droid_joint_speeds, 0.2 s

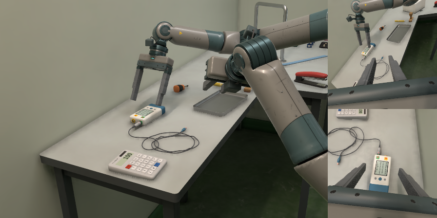R joints 57 46 -35 63 -102 83 -46, 765 -456 875, 33 38 -86, 76 -65 0, 104. L joints 51 10 -37 108 -111 80 -31, 586 -136 1020, 11 -84 -54, -97 3 -25, 40. Torso joints 669. Camera 815 773 1354, -8 -92 -39, -99 11 -5

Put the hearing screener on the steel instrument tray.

[-0.03, -0.07, -0.03, -0.08, -0.03, -0.09, -0.04, 0.19, 0.00, 0.00, 0.00, 0.00, 0.00, 0.00, 0.00, 0.69, 0.000]
